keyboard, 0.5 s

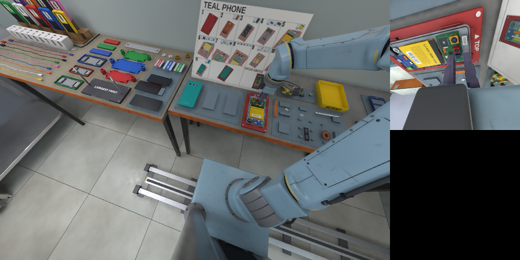R 298 449 392, 1 100 0, 30 0 95, 15. Base. Camera 1310, 0 89 46, 100 0 0

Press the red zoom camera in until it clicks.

> a5 f6 w10
